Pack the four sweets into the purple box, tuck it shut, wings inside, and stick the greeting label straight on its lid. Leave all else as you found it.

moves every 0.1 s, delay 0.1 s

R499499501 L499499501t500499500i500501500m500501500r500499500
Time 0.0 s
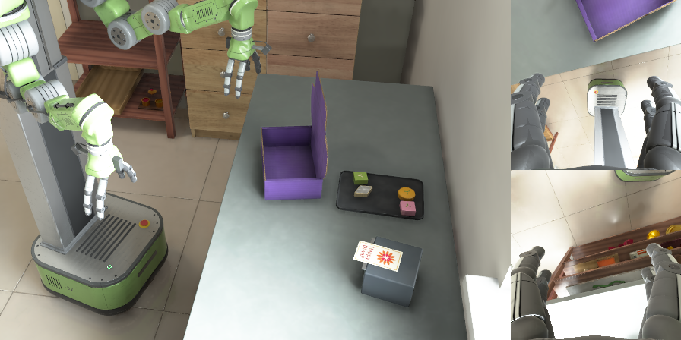C542 R406757520500600500541500591126t518426647i518574647m482574647r482426647e358722575 L489741627500600500459500409126t518574647i518426647m482426647r482574647e426704665

L500500501500498500500t500494500i500506500m500506500r500494500
L502502500500494499500t500488500i500512500m500512500r500488500
L505505498499489498500t500489500i500512500m500512500r500488500
L509508496499483497500t500491500i500511500m500511500r500489500
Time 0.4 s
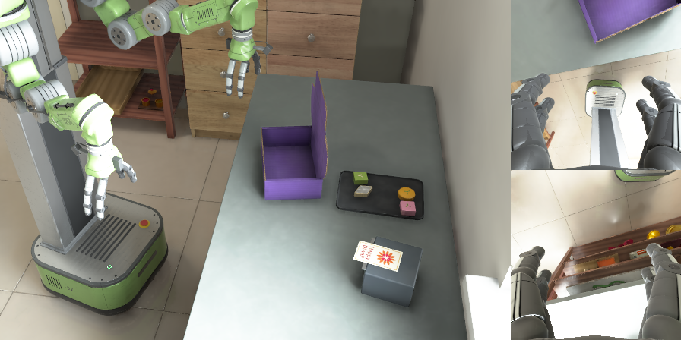C542 R405757520500600500541500591126t518426647i518574647m482574647r482426647e358722575 L490742627501600500464500407114t518565647i518435647m482435647r482565647e427705664

L512510495499477495500t500494500i500511500m500511500r500489500e506512494
L514512493499473494500t500495500i500511500m500511500r500489500e505511494
L515512492498471494500t500495500i500511500m500511500r500489500
L516512492497471494500t500493500i500511500m500511500r500489500
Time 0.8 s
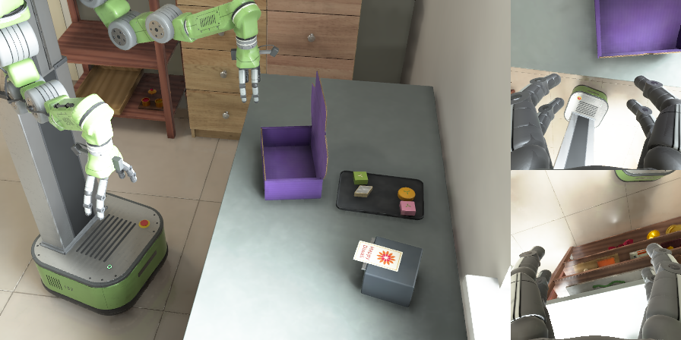C542 R406757520500600500541500591126t518426647i518574647m482574647r482426647e358722575 L497747623509600500505500400090t518556647i518450647m482450647r482550647e430712661

L516513492496471494500t500492500i500511500m500511500r500489500
Re501499499 L515513492496470494500t500491500i500505500m500505500r500495500e506513493
L515513492496470494500t500491500i500505500m500505500r500495500
L515512492495471494500t500491500
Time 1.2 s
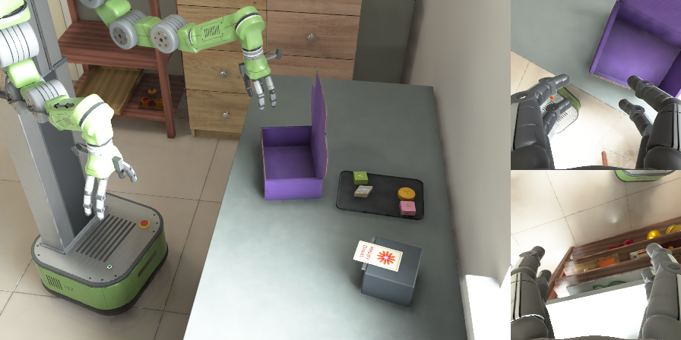C542 R406757520500600500541500591126t518426647i518574647m482574647r482426647e358722575 L504752620516599501543494410072t518547647i518459647m482459647r482541647e433717659

L515513492494471494500t500500499i500507499m500507499r500493499
L516513493493471493500t500492499i500518497m500518497r500482497
L516513493493471493500t500498500i500501500m500501500r500499500
L515513492492471494500i500495501m500495501r500505501
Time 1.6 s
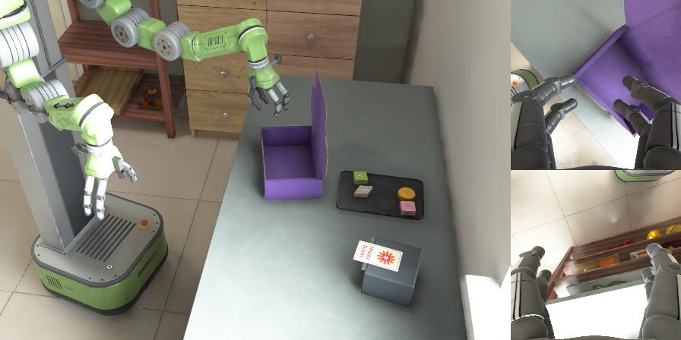C542 R406757520500600500541500591126t518426647i518574647m482574647r482426647e358721575 L512759616524597501576482438053t518539646i518470645m482470645r482530645e435722656

L515513492491471494500i500490501m500490501r500510501
L516513492491471493500
L514512493491474494500
L512510494492477495500
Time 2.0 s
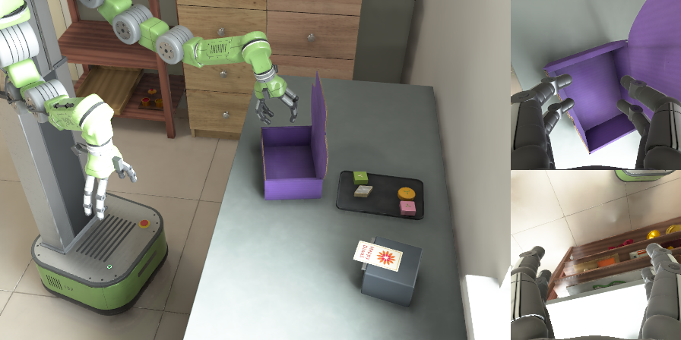C542 R406757520500600500541500591126t518426647i518574647m482574647r482426647e358721575 L519765612532595501593469478062t518539647i518461647m482461647r482539647e436724653

L509507496494482496500
L506504498496488497500
L502502500497494498500
L500500501
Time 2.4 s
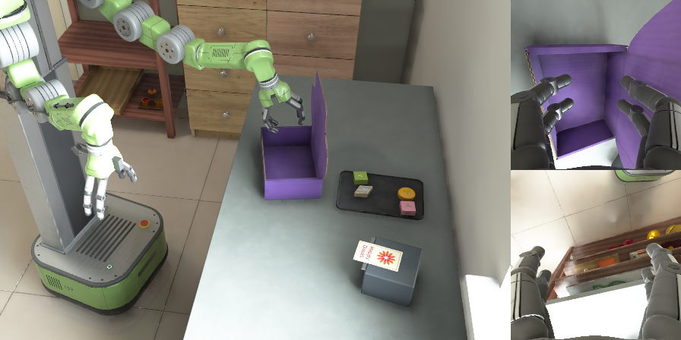C542 R406757520500600500541500591126t518426647i518574647m482574647r482426647e358721575 L523768610536593502593464503062t518539647i518461646m482461646r482539646e437722652

hold
hold
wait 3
L498499503
hold
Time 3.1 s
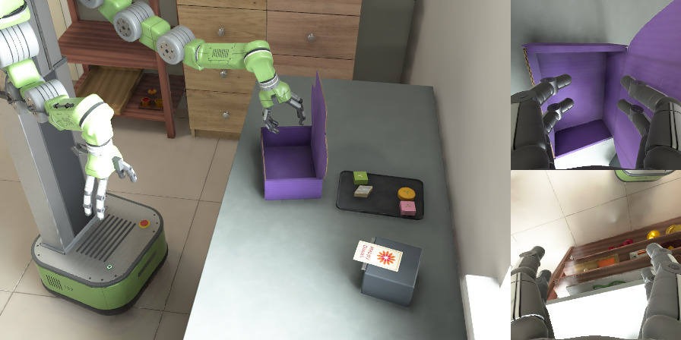C542 R406757520500600500541500591126t518426647i518574647m482574647r482426647e358721575 L523768610537593502593463503062t518539647i518461646m482461646r482539646e437723652

L498499503
hold
hold
Rt500503500i500498500m500498500r500502500 L500505501
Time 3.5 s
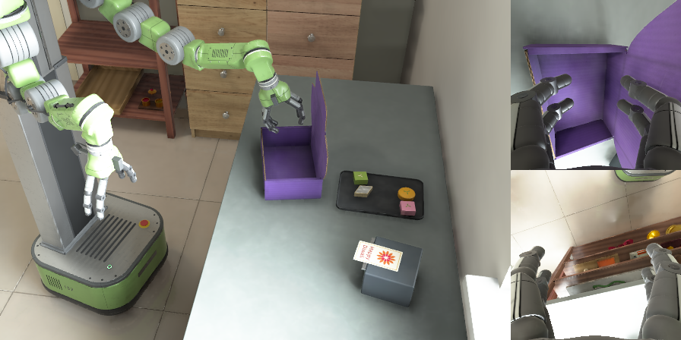C542 R405757520500600500541500591126t518426647i518574647m482574647r482426647e358721575 L523768610537593502593463503062t518539647i518461646m482461646r482539646e437724652

Rt500508500i500492500m500492500r500508500 L502513502
Rt500512500i500488500m500488500r500512500 L504523503
Rt500510500i500489500m500489500r500511500 L505530503
Rt500508499i500489499m500489499r500511499 L506532505
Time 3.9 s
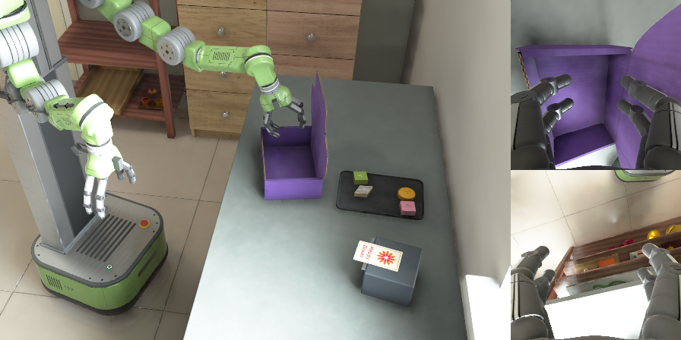C542 R405757520500600500541500591111t518436647i518564647m482564647r482436647e358721575 L525776610536593502593464503062t518539647i518461646m482461646r482539646e438724652

Rt500506500i500489500m500489500r500511500 L506530507
Rt500505500i500489500m500489500r500511500 L504521511
Rt500506500i500488500m500488500r500512500 L503511516
Rt500507500i500489500m500489500r500511500 L502505525
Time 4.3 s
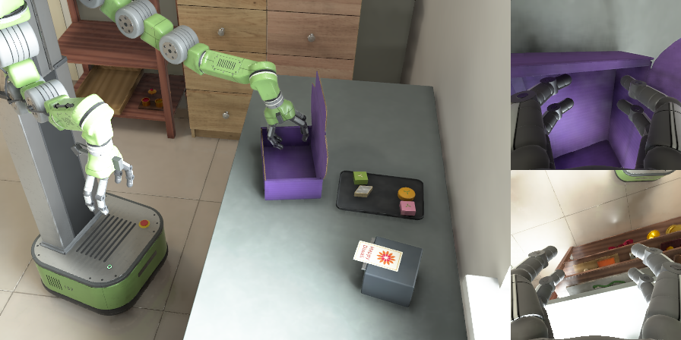C542 R406757520500600500541500591093t518443647i518552647m482552647r482448647e358721575 L527786613536593502593463503062t518539647i518461646m482461646r482539646e439724654

Rt500508500i500490500m500490500r500510500 L503501532
Rt500509500i500495500m500495500r500505500 L504500538
Rt500509500i500497500m500497500r500503500 L506499542
Rt500499500 L506499543
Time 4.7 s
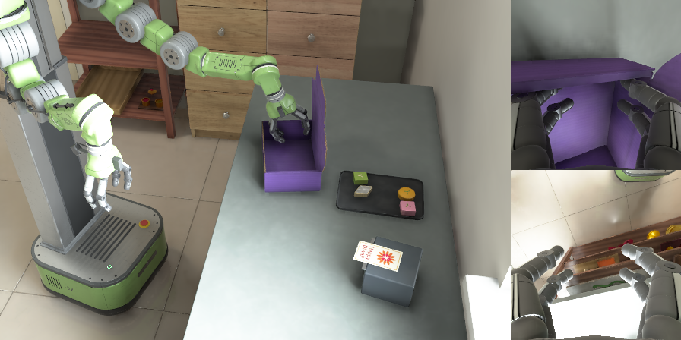C542 R405757520500600500541500591072t518453647i518541647m482541647r482459647e358721575 L529788625537593501593463503062t518539647i518461646m482461646r482539646e438734661

Rt500504500i500488499m500488499r500512499 L506499542
Rt500502500i500499500m500499500r500501500 L506499542
Rt500505500 L506499542
Rt500503500 L505499541
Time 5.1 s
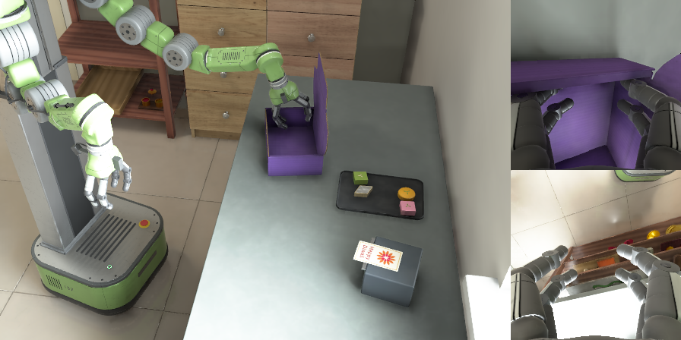C542 R406757520500600500541500591060t518458647i518534646m482534646r482466646e358721575 L532788643537593501593463503062t518539647i518461646m482461646r482539646e438740671

L505499539
L503499531
L500497520
L496490508
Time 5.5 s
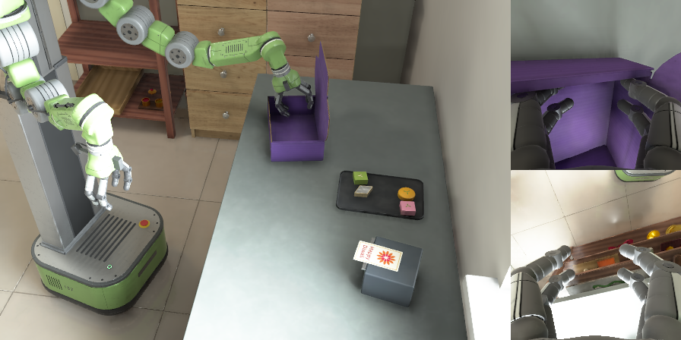C542 R406757520500600500541500591062t518461647i518539647m482539647r482461647e358721575 L535788660537593501593463503062t518539647i518461646m482461646r482539646e438742679

L494482498
L490473494
L487465495
L482462497
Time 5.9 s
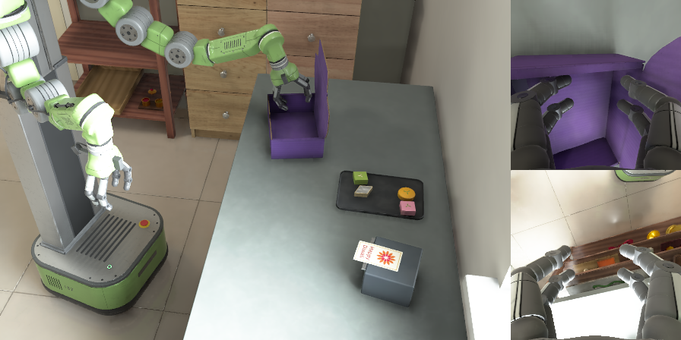C542 R406757520500600500541500591062t518461647i518539647m482539647r482461647e358721575 L532780660537593501593463503062t518539647i518461646m482461646r482539646e437742679

L478465498
L480473499
L485482499
L491491499
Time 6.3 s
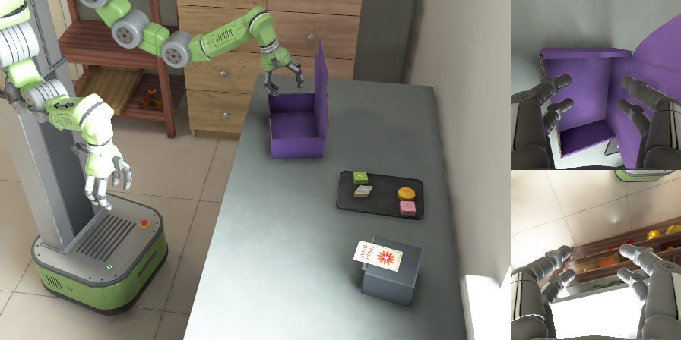C542 R405757520500600500541500591062t518461647i518539647m482539647r482461647e358721575 L525766659537593501593463503062t518539647i518461646m482461646r482539646e434742678

hold
L499499501
hold
hold
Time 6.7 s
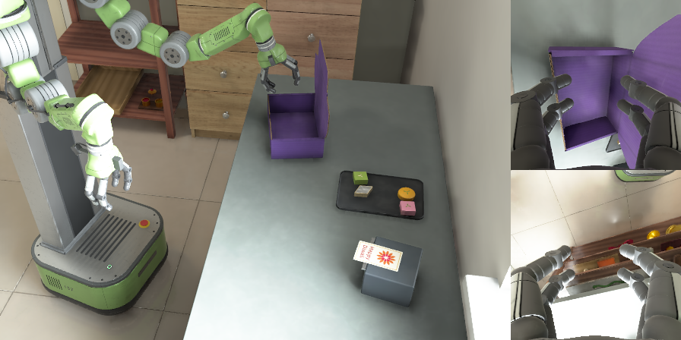C542 R406757520500600500541500591062t518461647i518539647m482539647r482461647e358721575 L522764659537593502593463503062t518539647i518461646m482461646r482539646e434742678

hold
R498499502 L499499500
hold
hold
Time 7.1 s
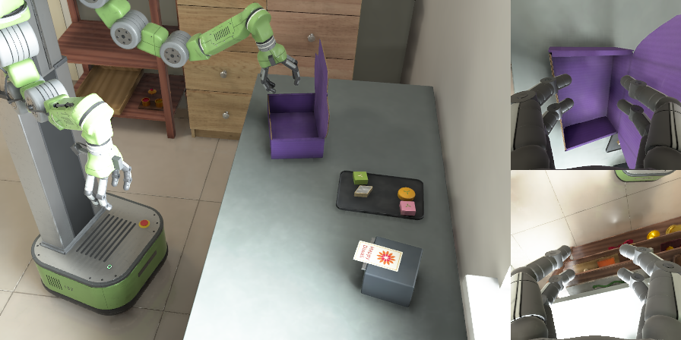C542 R405757520500600500541500591062t518461647i518539647m482539647r482461647e358721575 L522764659537593502593463503062t518539647i518461646m482461646r482539646e434741678

hold
B501499502
B504495509
B508488518
B513482528
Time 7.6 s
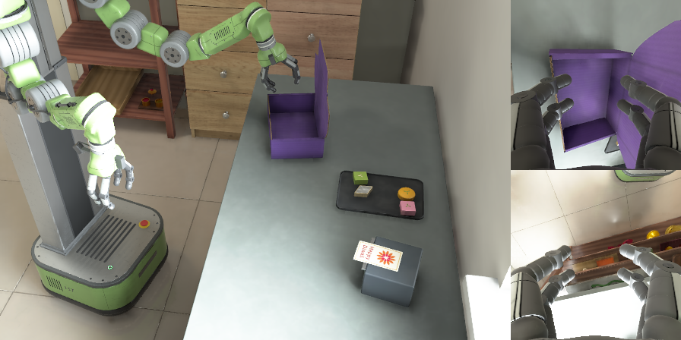C542 R410756520500600500539500592062t518461647i518539647m482539647r482461647e361721573 L523764662537593502593463506062t518539647i518461646m482461646r482539646e434741678

B517477537
R499501497 B521472546
B525467554
B529463561
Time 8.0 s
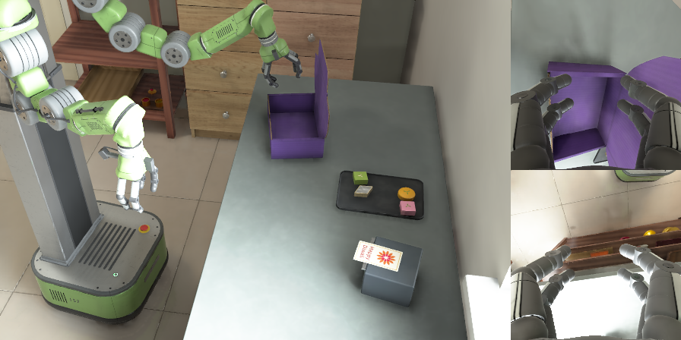C542 R428757517500600500528500596062t518461647i518539647m482539647r482461647e371721566 L524764670536593507592463516062t518539647i518461646m482461646r482539646e434741677

B531459566
B533457571
B536455576
B538453579
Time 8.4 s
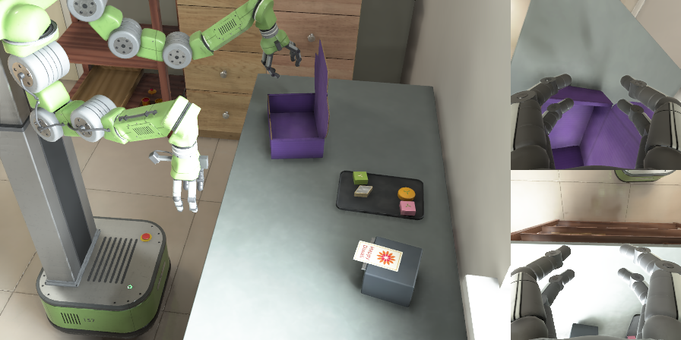C542 R466757518500600500505500600062t518461647i518539647m482539647r482461647e402721551 L524764690534593515585463537062t518539647i518461646m482461646r482539646e435741675

B538452580
B538452580
B538452579
B537453578
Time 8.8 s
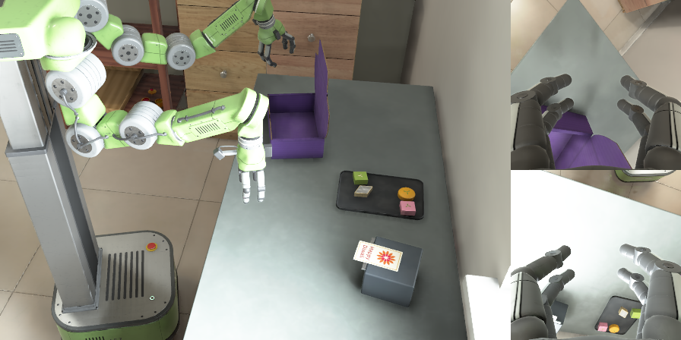C542 R500757526500600500483500599062t518461647i518539647m482539647r482461647e426721546 L520764707530593522575463555062t518539647i518461646m482461646r482539646e436741674

B535456574
B533458570
B531461565
B528465559
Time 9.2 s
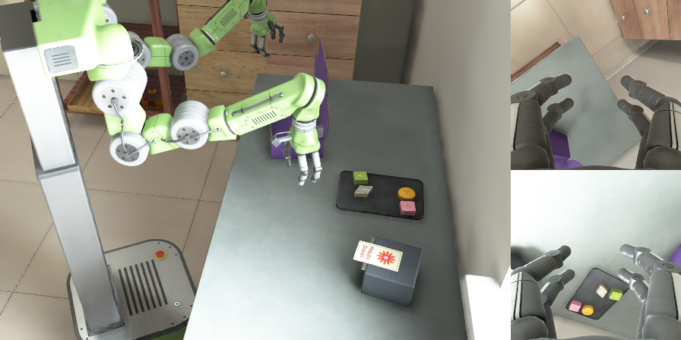C542 R532757543500600500462500592062t518461647i518539647m482539647r482461647e457721546 L512764723524593528561463570062t518539647i518461646m482461646r482539646e437741672

B524469551
B519473543
B515479534
B511485525
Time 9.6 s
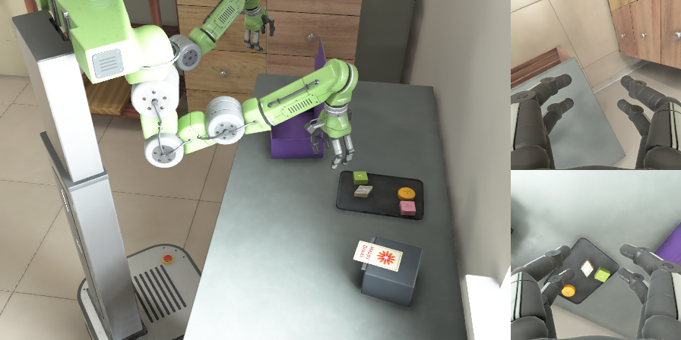C542 R552757558499600500449500586062t518461647i518539647m482539647r482461647e478721550 L504764733519593531550463578062t518539647i518461646m482461646r482539646e438741671

L497499500 B507490516
hold
hold
hold
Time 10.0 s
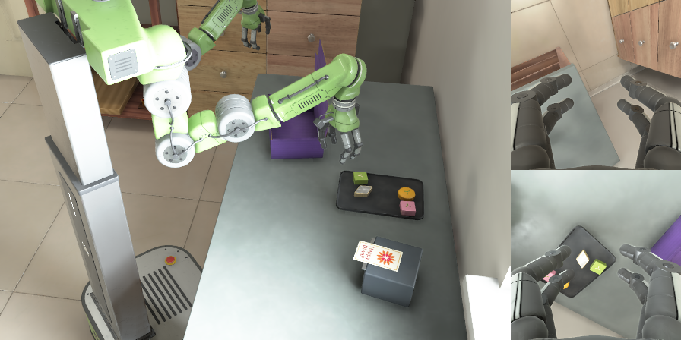C542 R556757562499600500445500584062t518461647i518539647m482539647r482461647e484721552 L502764736518593532547463580062t518539647i518461646m482461646r482539646e438741671

hold
hold
hold
hold
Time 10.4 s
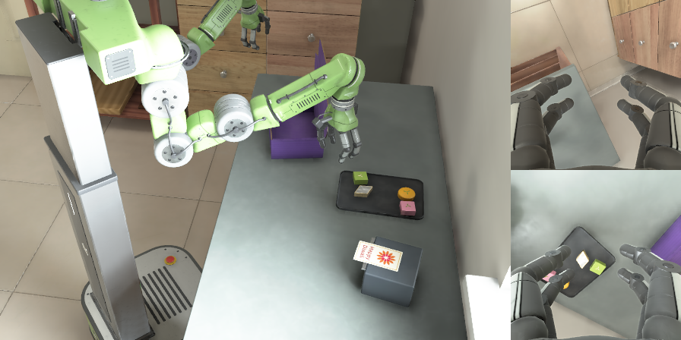C542 R556757562500600500445500584062t518461647i518539647m482539647r482461647e484721552 L502764736518593532547463580062t518539647i518461646m482461646r482539646e438741671

hold
hold
R502501499500503499500
R508504499501507498500
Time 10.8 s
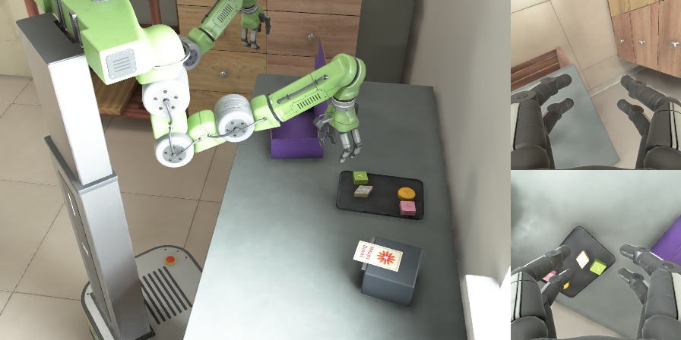C542 R556757562500600500446500584062t518461647i518539647m482539647r482461647e484721552 L502764736518593532547463580062t518539647i518461646m482461646r482539646e438741671

R517508498502512496500
R524511496502517494500e515520499 Le501498501
R530514496502522492500e516521500 Le501497500
R534516496502526490500
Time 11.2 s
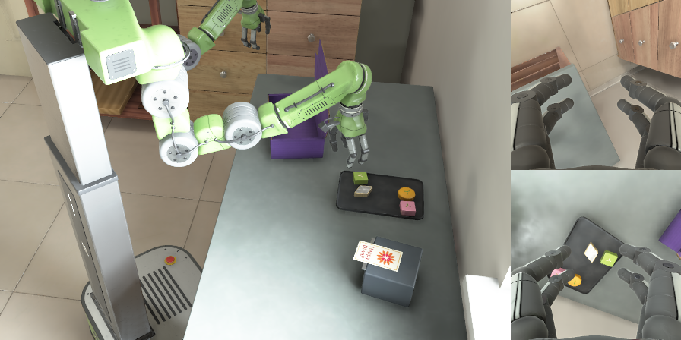C542 R567762562508600502469501595062t518461647i518539647m482539647r482461647e491729552 L502764736518593532547463580062t518539647i518461646m482461646r482539646e438741671

R535517496502527490500
R535516496501527490500
R536515496500527489500
R537514496499527489500e515509506 Le501498501
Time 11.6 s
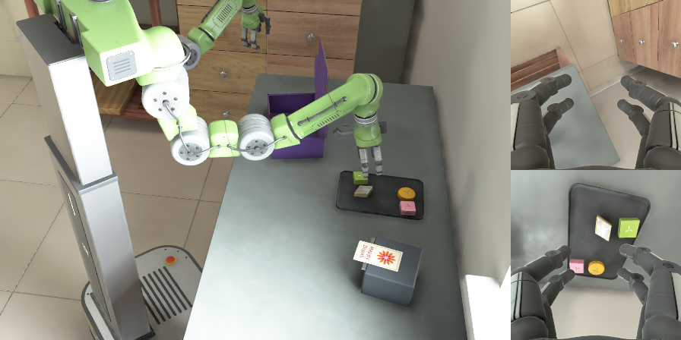C542 R581769560520598498504501600062t518461647i518539647m482539647r482461647e497737553 L502764736518593532547463580062t518539647i518461646m482461646r482539646e438741671

R538513497498526489500
R538512497497526489500
R538513497496526490500
R537514497495526491500
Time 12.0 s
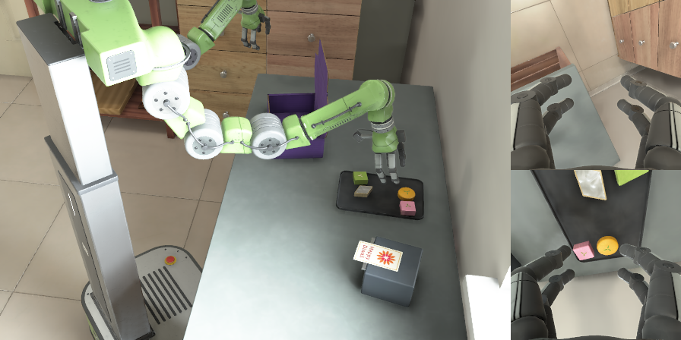C542 R598775558530594484543501590062t518461647i518539647m482539647r482461647e505739556 L502764736518593532547463580062t518539647i518461646m482461646r482539646e438741671

R531513498496522492500
R524512499497516493500
R514511499497510495500
R506508500498506497500
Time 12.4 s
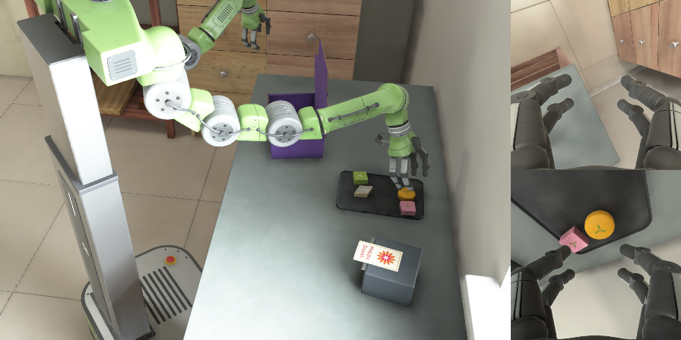C542 R612781557532590470567501574062t518461647i518539647m482539647r482461647e515732560 L502764736518593532547463580062t518539647i518461646m482461646r482539646e438741671

R501504500
hold
hold
hold
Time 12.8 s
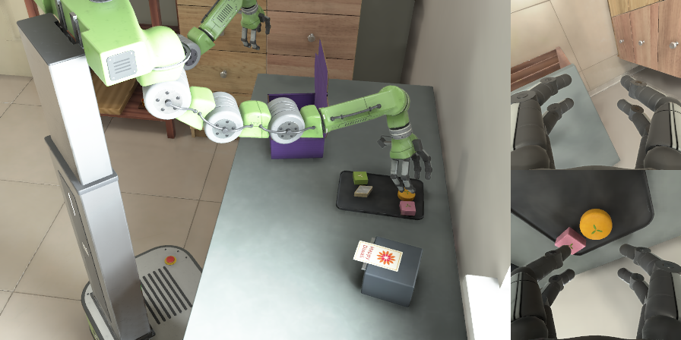C542 R613783557532589468570501571062t518461647i518539647m482539647r482461647e517731561 L502764736518593532547463580062t518539647i518461646m482461646r482539646e438741671

R499503500e500493501
R499508500
R498514500
R497519500
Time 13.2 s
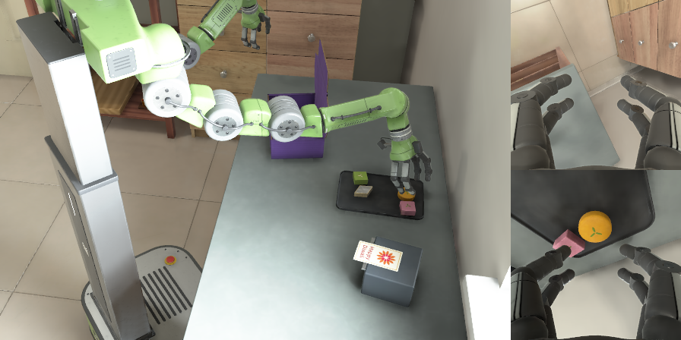C542 R613786557532589468570501571062t518461647i518539647m482539647r482461647e517729562 L502764736518593532547463580062t518539647i518461646m482461646r482539646e438740671

R498517501
R498514501
R498509500
R498505499
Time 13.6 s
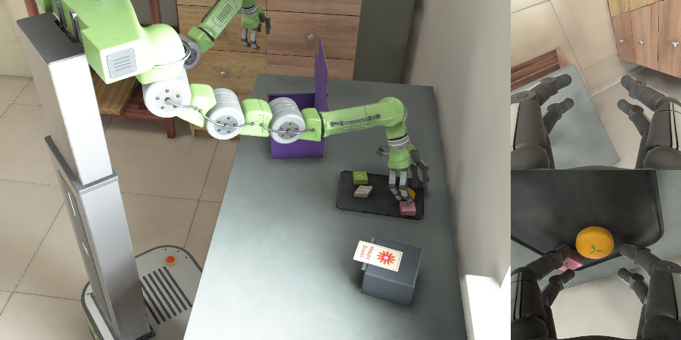C542 R613794557532589468570501571062t518461647i518539647m482539647r482461647e517731562 L502764736518593532547463580062t518539647i518461646m482461646r482539646e438740671

hold
hold
hold
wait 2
R497498500
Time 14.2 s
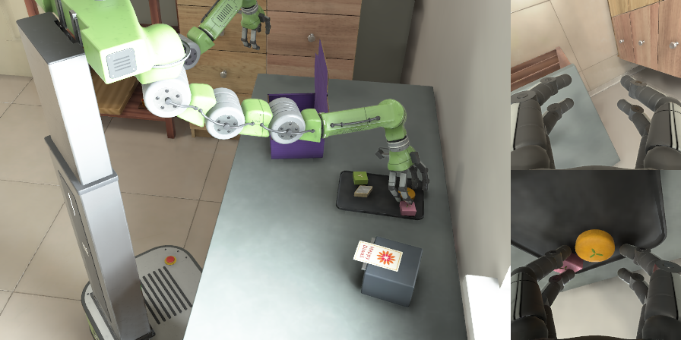C542 R613794557532589468570501571062t518461647i518539647m482539647r482461647e517731562 L502764736518593532547463580062t518539647i518461646m482461646r482539646e438740671

hold
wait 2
Rt500506500i500494500m500494500r500506500
R498499500t500511500i500489500m500489500r500511500
Rt500512500i500488500m500488500r500512500
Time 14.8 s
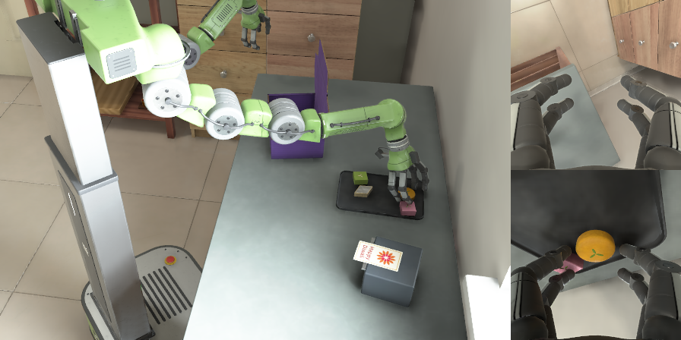C542 R613794557532589468570501571056t518464647i518536647m482536647r482464647e517731562 L502764736518593532547463580062t518539647i518461646m482461646r482539646e438740671

Rt500503499i500495499m500495499r500505499
Rt500505498i500492498m500493498r500507498
hold
Rt500507499i500492499m500494499r500506499
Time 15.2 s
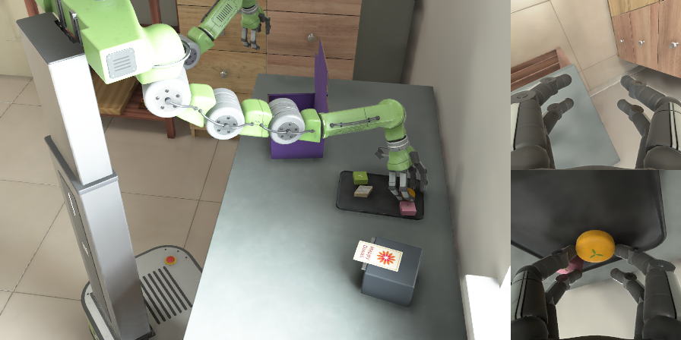C542 R613795557532589468570501571043t518470646i518529646m482526646r482474646e517731562 L502764736518593532547463580062t518539647i518461646m482461646r482539646e438740671

hold
hold
hold
Rt500505499
R498495500
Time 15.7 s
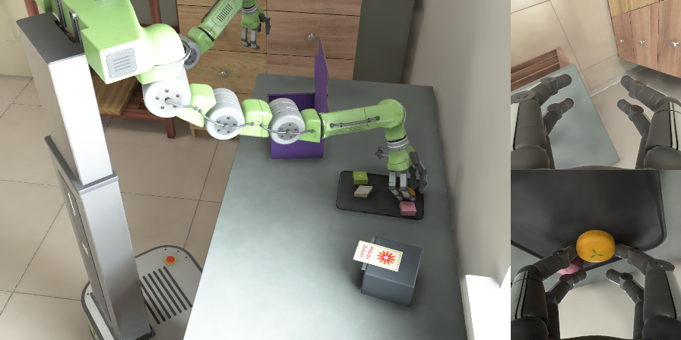C542 R613794557532589468570501571042t518471646i518530647m482522645r482478645e517731562 L502764736518593532547463580062t518539647i518461646m482461646r482539646e438740671

R497488500
R493481501500499499500
R484476502500498499500
R472474504500496500500
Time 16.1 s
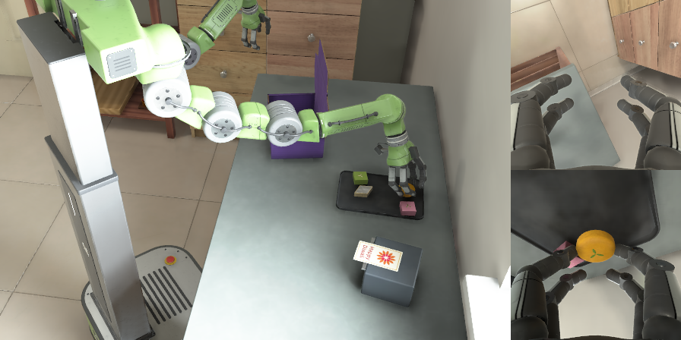C542 R611789558533589468569500572042t518471646i518530647m482521645r482479645e515733562 L502764736518593532547463580062t518539647i518461646m482461646r482539646e438740671

R459475506500494500500
R449480508500493499500
R442485509500492499500
R438487510500491500500
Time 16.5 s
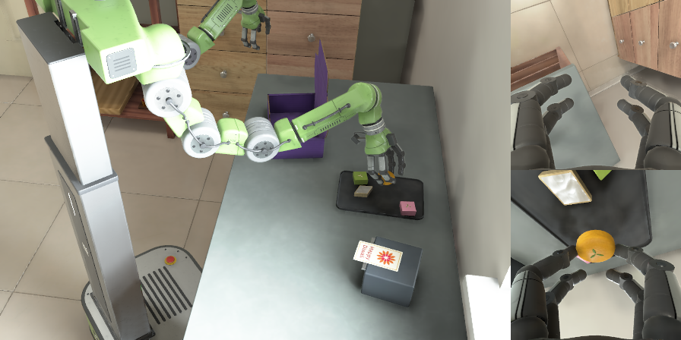C542 R593779561538588472562498579042t518471646i518530647m482521645r482479645e500746560 L502764736518593532547463580062t518539647i518461646m482461646r482539646e438740671

R438488511499491500500
R439489512499491501500
R439490513499491502500
R439489513499491502500
